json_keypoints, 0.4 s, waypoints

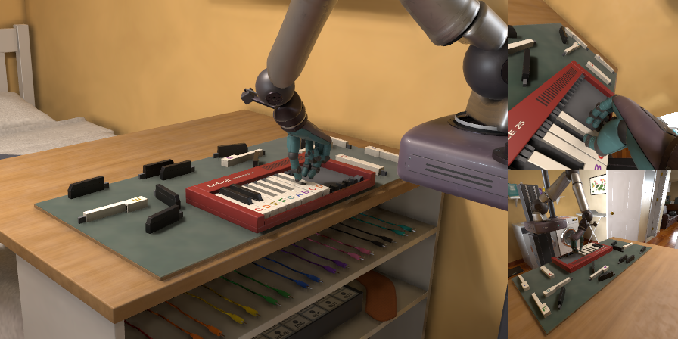R 432 42 60, -2 -1 -100, -1 -100 1, 18, tips 15 30 125, 24 62 125, 6 63 125, -10 40 66, -22 39 60. Base. Camera -356 1037 496, 65 -69 -32, -72 -69 3
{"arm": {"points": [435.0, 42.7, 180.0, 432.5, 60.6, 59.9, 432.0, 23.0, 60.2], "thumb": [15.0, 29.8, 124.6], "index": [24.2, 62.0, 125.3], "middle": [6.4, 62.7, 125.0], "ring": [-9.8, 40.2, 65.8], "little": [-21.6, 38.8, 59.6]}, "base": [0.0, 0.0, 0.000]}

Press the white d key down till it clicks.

{"arm": {"points": [443.7, 50.3, 181.6, 443.8, 60.6, 61.6, 443.7, 39.2, 61.7], "thumb": [15.0, 38.6, 124.6], "index": [23.7, 52.7, 125.6], "middle": [6.4, 54.8, 125.4], "ring": [-9.8, 40.1, 65.8], "little": [-21.4, 38.6, 59.6]}, "base": [-0.1, 0.0, 0.000]}
